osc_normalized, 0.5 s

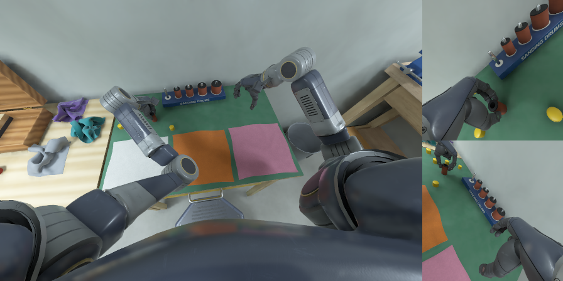R 506 -210 962, 0 1 -100, 87 49 0, 70, tips 15 4 125, 24 89 125, 6 89 125, -10 40 66, -22 39 59. L 572 211 863, -1 0 -100, -100 7 1, 18, tips 16 -29 124, 24 -63 126, 6 -61 126, -10 -40 60, -21 -40 55. Base. Head -8 61. Camera 99 -10 1394, 48 -7 -87, -14 -99 0

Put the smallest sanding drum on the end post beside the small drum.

[0.000, 0.000, 0.000, 0.000, 0.000, 0.000, -0.46, 0.000, 0.000, 0.000, 0.000, 0.000, 0.000, 0.000, 0.000, 0.000, 0.000, 0.000, 0.000, 0.000, 0.000, 0.000, 0.035, -0.020, 0.263, 0.000, 0.000, 0.000, 0.93, 0.000, 0.000, 0.000, 0.000, 0.000, 0.000, 0.000, 0.000, 0.000, 0.001, -0.010, -0.018, -0.003, -0.008, -0.020, 0.000, 0.000, 0.000, 0.000, 0.000]
